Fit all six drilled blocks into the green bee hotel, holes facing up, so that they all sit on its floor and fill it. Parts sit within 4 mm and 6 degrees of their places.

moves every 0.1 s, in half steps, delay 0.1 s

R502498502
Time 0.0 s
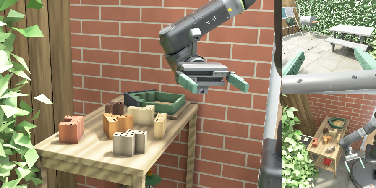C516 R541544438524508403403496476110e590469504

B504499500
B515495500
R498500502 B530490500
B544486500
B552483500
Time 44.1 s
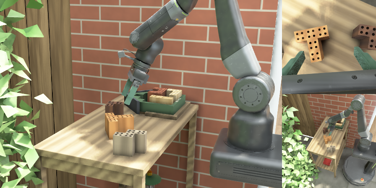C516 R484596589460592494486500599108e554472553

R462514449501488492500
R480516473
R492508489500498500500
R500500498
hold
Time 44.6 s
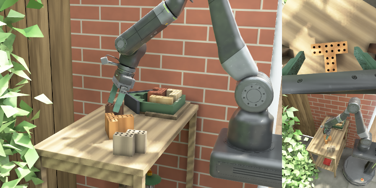C516 R475599577467594492478500597108e547474549

hold
R498516498
R493536497
R491550497
R494554499
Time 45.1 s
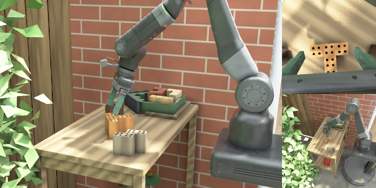C516 R474604577467594492477500597108e542477551

R498546498
R500534498
R502518498
R502506500
hold
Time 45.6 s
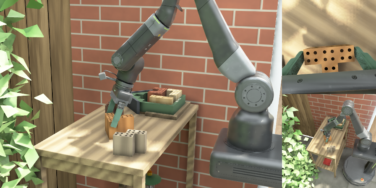C516 R473614577467594492477500597108e535481552

hold
R502498500500500500460
R502498500500500500460
R502498500500500500460
hold
R502498500500500500490
R502498498500500500490
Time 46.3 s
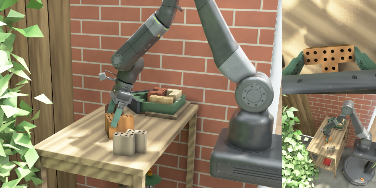C516 R473614577467594492477500597100e535481553

R502494498500500500490
R502478500
R502456502
R507430505500498500500
R512412512500494500500
R524408529500488500500
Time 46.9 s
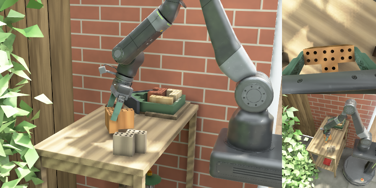C516 R473606577467594492477500597100e542477551

R537418547500482500500
R550440563500476500500
R559462572500472500500
R564482577500468500500
R566494579500468500500
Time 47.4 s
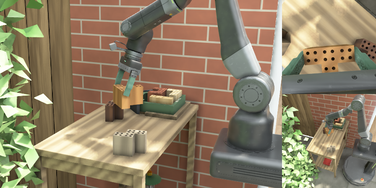C516 R484587591469594486460500591100e556471554

R567498581500468500500
R567498581502468500500
R567500581502468500500
R566500579500468500500
R566498579500468500500
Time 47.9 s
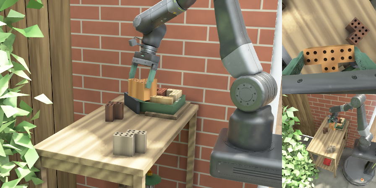C516 R501587612474594477434500575100e559473566

R566498579502468500500
R568500579502468498500
R566502579500468498500
R564508575500470500500
R556514566502472500500
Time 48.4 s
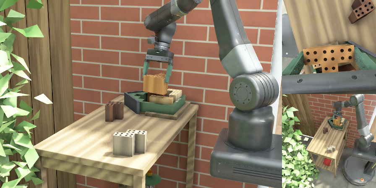C516 R519587634482594470415501553100e560479581

R539518545502480500500
R522520525502490500500
R511512508500496500500
hold
hold
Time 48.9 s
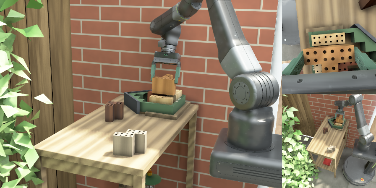C516 R528592646487594468408500539100e560484591

hold
hold
hold
R499496496
hold
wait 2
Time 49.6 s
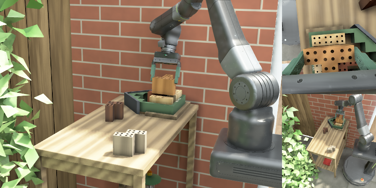C516 R528592645487594468408500539100e560484591

R502502498
R501508496
R501512496
R500512498
R502516498
R502520498
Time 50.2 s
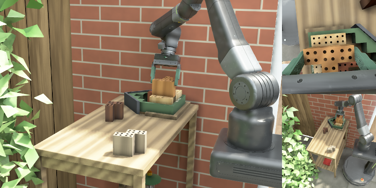C516 R528595645487594468408500539100e559485592

R502526498
R502528498
R502532498
R504534497
R504536497
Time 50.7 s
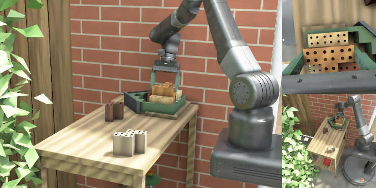C516 R528602645487594468408500539100e558488595

R504534497502500500500
R502528498
R502520498
R502508498
hold
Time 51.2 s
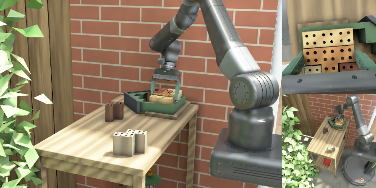C516 R528611645487594468408500539100e556492599

hold
R502500498500500500510
R502500498500500500508
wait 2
R500494498
R499476496
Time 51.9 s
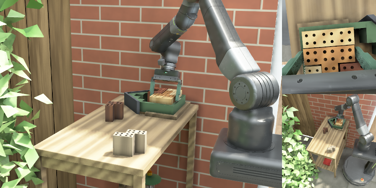C516 R529612645487594468408500539109e555492599

R497454494
R482432489496498503500
R460422478490494503460
R432436466485492506460
R412462454481490507464
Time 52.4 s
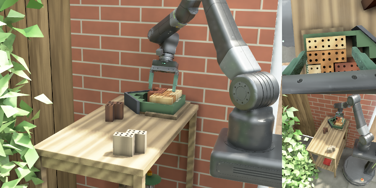C516 R522597642486592464407500536077e555487592

R404484450479488507500
R401494448477486507500
R399496448477486507500
R399496448477488507500
R401494446477488507500
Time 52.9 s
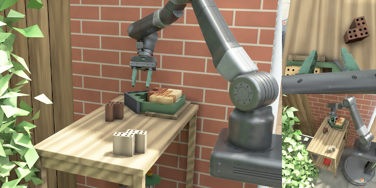C516 R499594631486583446403501526052e545493593

R405496447479488505500
R410504451479490505500
R419514457481490505500
R445524470486494504500
R471528482492498503500
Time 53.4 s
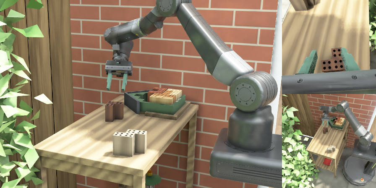C516 R474595618490571430401501515052e529506594

R491516493
R499504496500500500500
R502500498
hold
R502502498
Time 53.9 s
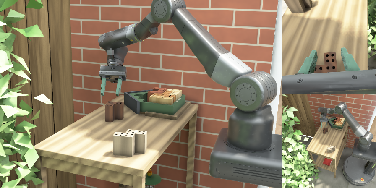C516 R470599616490568427401500514052e526510595

R501514490
R499532482
R498548476
R499552478
R500546484
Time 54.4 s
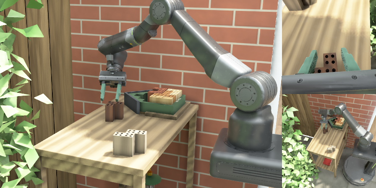C516 R469605613490568427401500514052e524512595

R501536492
R501520496
hold
hold
R500498498500500500460
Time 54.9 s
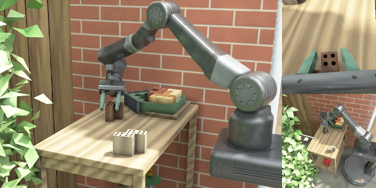C516 R469613611490568427401500514052e522515596

R500498498500500500460
R502498498500500500460
hold
R502498500500500500460
R502498500500500500490
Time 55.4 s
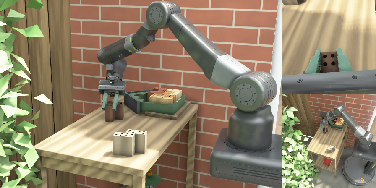C516 R469613611490568427401500514032e522515596

R502494498500500500490
R502476498500500500490
R502454500500504502500
R507430509502512502500
R513418516502522500500
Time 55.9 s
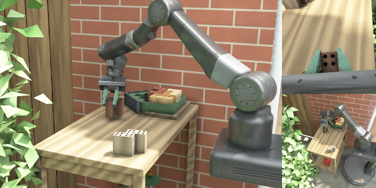C516 R469607611488568428401500516032e524513595

R518426524500530500500
R518446526498536500500
R519464530500538500500
R521474529500538500500
R521480529500538500500
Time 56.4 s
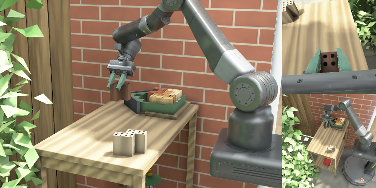C516 R474592619467568434411500545032e536499593

R521486531502538500500
R521490529502536500500
R523492529500536500500
R523494531500538500500
R523496531500538498500
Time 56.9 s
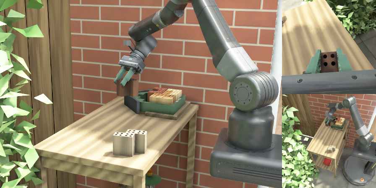C516 R479590627447568450431500573032e546492593

R523496531500538498500
R523498531502538500500
R523496533502538500500
R523498533500536500500
R523498533500538500500
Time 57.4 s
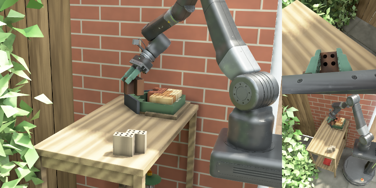C516 R485589636433568471461500592032e554486590

R525498533500538500500
R527496530502538500500
R527498532502538500500
R525500531500538500500
R527500532500536500500
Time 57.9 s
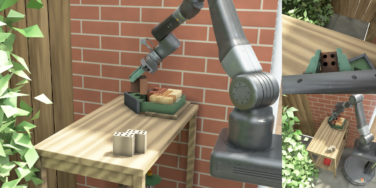C516 R491589646427568496495500600032e560482588

R527500532500536500500
R529498532500538498500
R526500528500536498500
R524502527502532500500
R519506521502526500500
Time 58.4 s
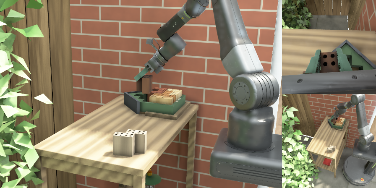C516 R498590655430568520528500596032e563480585

R514504514500518500500
R507502503500508500500
R504500499
hold
R501498496500500500500
hold
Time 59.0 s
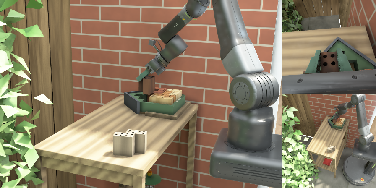C516 R501591658433568528539500592032e564479585

R499502496
R498508498
R500512498
R502514498
R501518496
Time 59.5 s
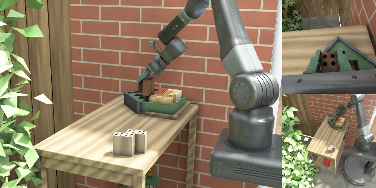C516 R500593658433568528539500592032e563480586

R501522496
R502526498
R502528498
R500532498
R502534498
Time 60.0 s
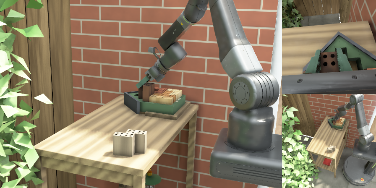C516 R500600658432568528539500592032e561483590

R502536498
R501532496
R501526496
R502518498
R502510498
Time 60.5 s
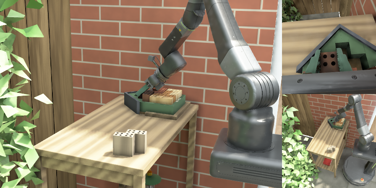C516 R500609658433568528539500592032e559488596

hold
hold
R502498498500500500510
R502498498500500500508
hold
hold
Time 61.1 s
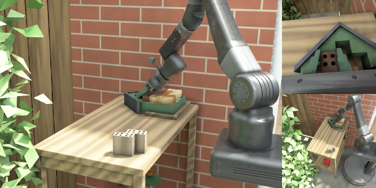C516 R500611658432568528539500592039e559489597

R499494496
R499476496
R499452494
R499428478498502500500
R495416454498504498512
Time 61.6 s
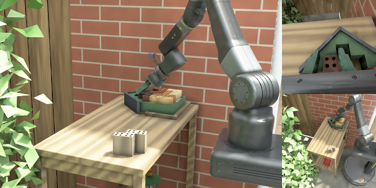C516 R500604657432568528539500592040e560486594

R491434425496506499500
R487462401496506499500
R486486391496506499500
R485496387496506499500
R485500385
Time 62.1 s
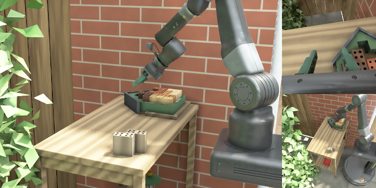C516 R497592631435570529544504590052e564473569

R487500385498502498500
R487500385498500498500
R485500385500498498500
R483500385500496500500
R483498385500494500500
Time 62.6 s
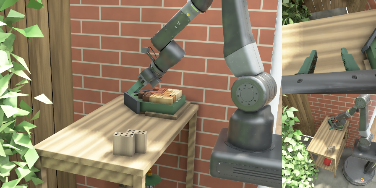C516 R493593603436571529545503589052e565469556

R485498387500492500500
R483498385502490500500
R483500385502490500500
R485500385500488500500
R485498385500488502500
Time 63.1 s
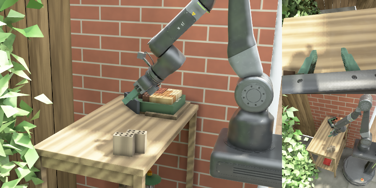C516 R488592573434571526538502592052e567467544

R483498385502488502500
R483500385502486502500
R484504389502486502500
R486516403501490504500
R489526423501492504500
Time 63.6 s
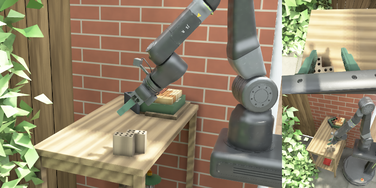C516 R484593543431569520528500596052e566467534

R493526455
R497520482
R500510498
R500502502500498500500
hold
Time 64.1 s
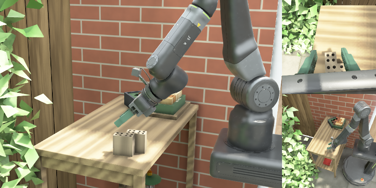C516 R483598534429568518525500597052e557470527

hold
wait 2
R502500502
R503500504
hold
R500500502
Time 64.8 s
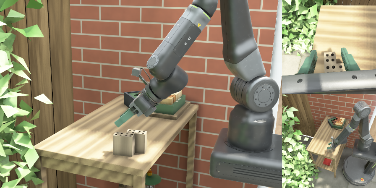C516 R483598535429568518524500597052e557470527

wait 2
R498508500
R492518503
R486530504
R482540505
R484546504
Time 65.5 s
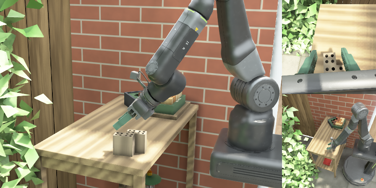C516 R481602535429568518524500597052e551472525

R488544504
R494534503
R498524500
R500512500
hold
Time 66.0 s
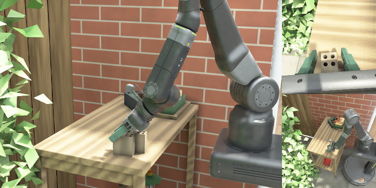C516 R478613536429568518524500597052e537480520

R502498502
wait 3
R502500502500500500460
R502500502500500500460
R502500502500500500460
hold
R500498500500500500464
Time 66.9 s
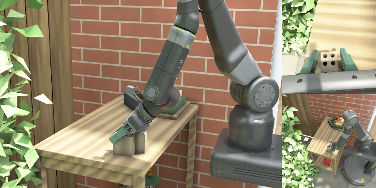C516 R478613536429568518524500597036e536481519

hold
R502492502
R503482504502502500500
R503468504504502499500
R503458504506502499500
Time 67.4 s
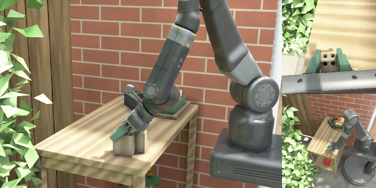C516 R478611536429568519525499597032e540478521

R505448505504502499500
R505444507500502498500
R504442516498502498500
R504444524498502498500
R506444540496502501500
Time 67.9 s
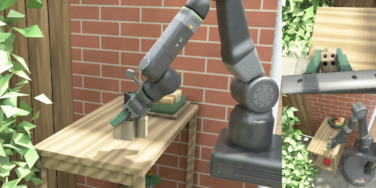C516 R479599538430569522527497596032e554470528

R507444562495502505500
R512454583495506505500
R515472601497508505500
R514486609499510504500
R516496611500510502500
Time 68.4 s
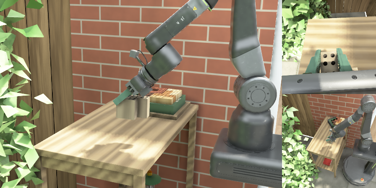C516 R481586559429567522532503595032e571466540

R516500611500510502500
R516500611500510502500
R516500611498510500500
R516500611498510500500
R516500611500508500500
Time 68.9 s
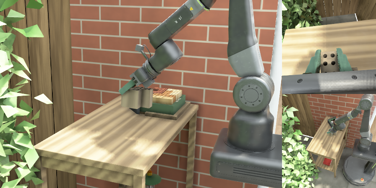C516 R485586586430566527539504592032e569466547

R516500609500506500500
R516500609500506500500
R516500609
R516498609
R516498609
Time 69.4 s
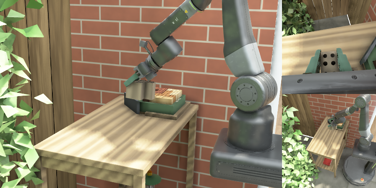C516 R489586615431566530543505590032e566469559

R516498607502500498500
R516498607
R516498607504498497500
R516500607504496497500
R516504605503496495500
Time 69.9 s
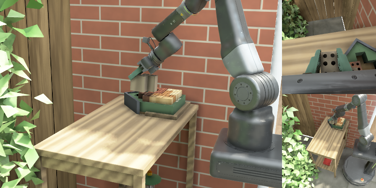C516 R493586645431567529543504590032e563475575

R517510599503496495500
R514516579503496495500
R509520549504496497500
R503516522
R503506506
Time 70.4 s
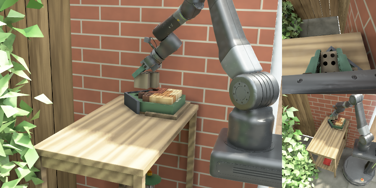C516 R496590668432568528539501592032e561483590

hold
hold
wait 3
R499496494
hold
hold
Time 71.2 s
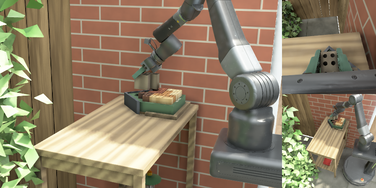C516 R496591669432568528539500592032e560484591

hold
R504500497
hold
hold
R501498496
hold
